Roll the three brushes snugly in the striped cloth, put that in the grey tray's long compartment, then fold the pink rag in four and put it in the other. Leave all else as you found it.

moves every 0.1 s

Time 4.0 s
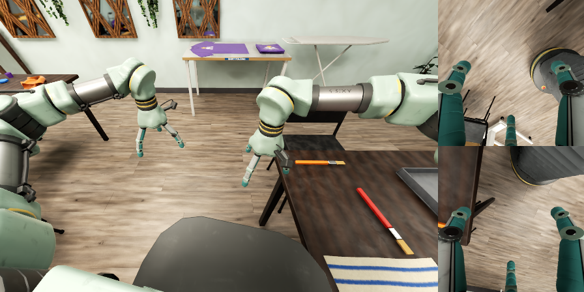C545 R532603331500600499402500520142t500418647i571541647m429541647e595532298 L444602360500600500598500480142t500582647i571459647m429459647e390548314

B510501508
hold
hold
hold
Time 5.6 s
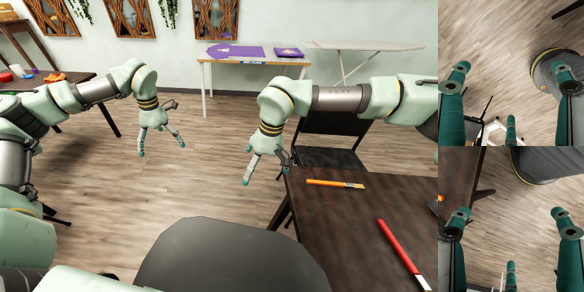C545 R532603332500600499402500520142t500418647i571541647m429541647e594533297 L444602361500600500598500480142t500582647i571459647m429459647e390549316

B547480539
B540482534
B531487526
B518492516
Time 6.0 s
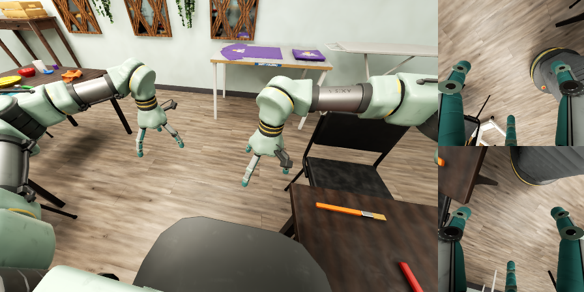C545 R532603330500600499402500520142t500418647i571541647m429541647e593532298 L444602359500600500598500480142t500582647i571459647m429459647e389548314

hold
hold
hold
hold
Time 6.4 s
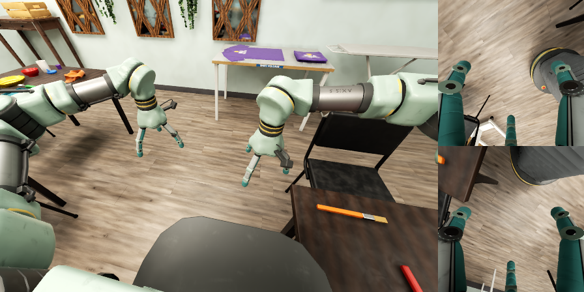C544 R532602331500600500402500520142t500418647i571541647m429541647e595532302 L444601360500600500598500480142t500582647i571459647m429459647e390549316

hold
hold
hold
hold
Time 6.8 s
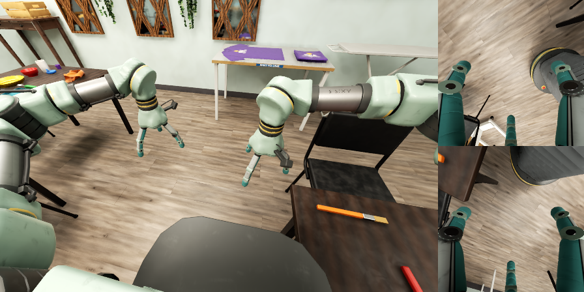C545 R532603331500600500402500520142t500418647i571541647m429541647e594532301 L444602360500600500598500480142t500582647i571459647m429459647e390549316

hold
hold
hold
R509499493t500502500i498499500m502499500
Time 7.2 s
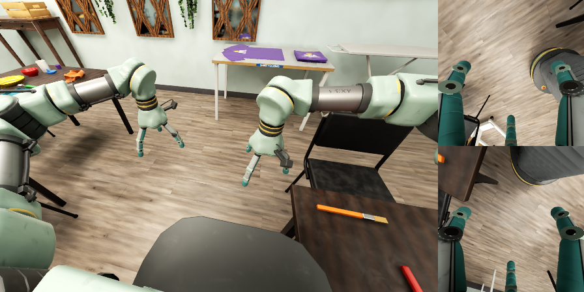C545 R532603331500600500402500520142t500418647i571541647m429541647e595532301 L444602360500600500598500480142t500582647i571459647m429459647e390549316

R519500485500500499500t500511500i491495500m509495500
R534500475t500512500i490494500m510494500
R546501466500500498500t500510499i491495499m509495499
R557502459t500507499i491495499m509495499
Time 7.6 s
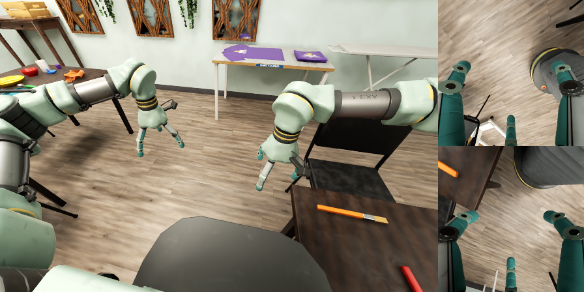C545 R543603324502600500402502520120t500432646i559534647m441534647e603532296 L444602360500600500598500480142t500582647i571459647m429459647e390549316

R563503454499499498500t500505500i490494500m510494500
R567503452499499497500t500505500i489494500m511494500
R569502452499499497500t500506500i489494500m511494500
R570502452499500497500t500508500i490494500m510494500
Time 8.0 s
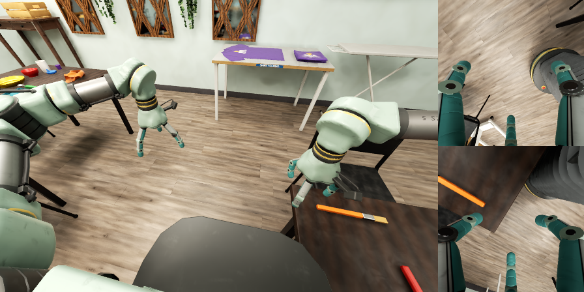C545 R564604309504600499402504519095t500439646i546527646m454527646e620533280 L444602360500600500598500480142t500582647i571459647m429459647e390549316

R571502453499500497500t500508500i490494500m510494500e548503429
R571502454499500497500t500509500i490494500m510494500
R571502454499500497500t500509500i490494500m510494500
R570502454499499497500t500509500i491495500m509495500
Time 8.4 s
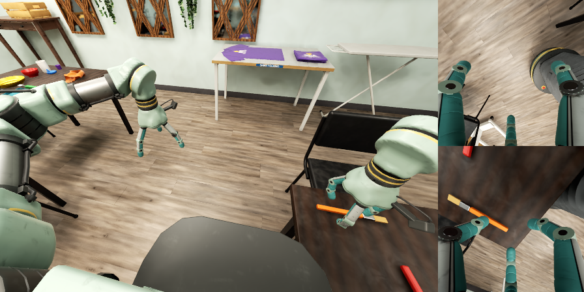C545 R586605295507600499402507519069t500451646i534520647m466520647e635534256 L444602360500600500598500480142t500582647i571459647m429459647e389549316

R569503452499499497500t500512500i496497500m504497500
R568503450499499497500t500512500i497498500m503498500
R566503448499500496500t500504500
R565503447t500507498i487493496m513493496
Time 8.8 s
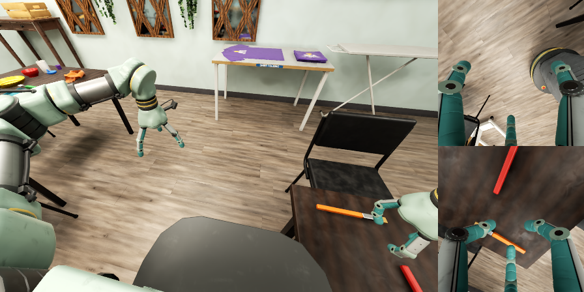C545 R608606280509600498402509518055t500461646i530517646m470517646e643544227 L444601361500600500598500480142t500582647i571459647m429459647e389549316

R564502446499500496500t500503500i499500500m501500500
R565502446t500507499i493496498m507496498
R565502446499500496500t500501501i505503502m495503502e483542427
R566503447e479524433
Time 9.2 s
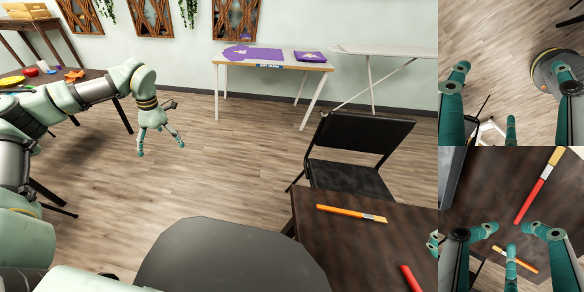C544 R628608263512599499402512518046t500467646i526515646m474515646e641562200 L444601361500600500598500480142t500582647i571459647m429459647e389549317

R568502447498500496500e478506438
R570501448499500496500e478495447
R571500449499500495500e479495454
R570500450499500495500e481498463
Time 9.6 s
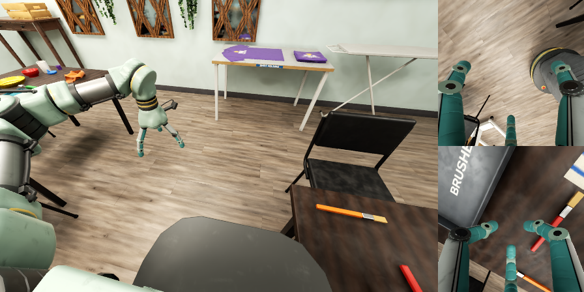C544 R650609247514599498403515518051t500466647i529517647m471517647e633564181 L444602361500600500598500480142t500582647i571459647m429459647e390549317

R570500450e484496471
R569501450499499496500e487490477
R569502450499499496500e490491483
R569501451
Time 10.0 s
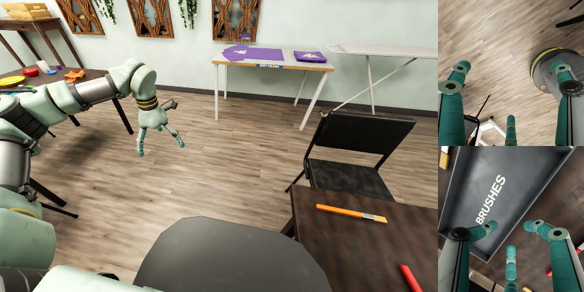C544 R672610231518598497403518517051t500466647i529517647m471517647e628562173 L444602361500600500598500480142t500582647i571459647m429459647e390549317

R569501451500500496500
R568502450499500496500
R568502450499500496500e505499508
R568501451499500496500e509499515
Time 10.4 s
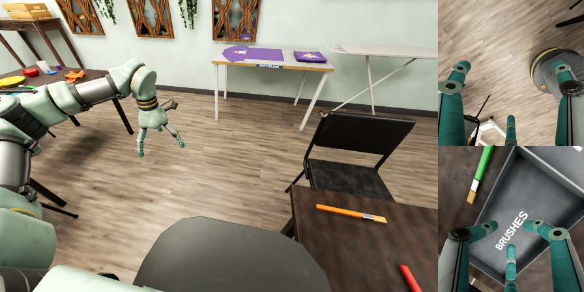C544 R694611216521598496404521516051t500466647i529517647m471517647e628561172 L444602361500600500598500480142t500582647i571459647m429459647e390549317

R568501452500499496500e514500523
R564501455500499496500e517497529
R559502458e521496538
R548506466499500497500
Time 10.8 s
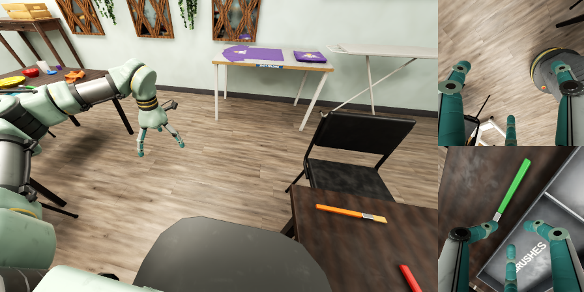C544 R714612201523597497404523516051t500466647i529517647m471517647e633560180 L444602361500600500598500480142t500582647i571459647m429459647e389549317

R537513474
R524517484
R514519492
R506514496500500498500
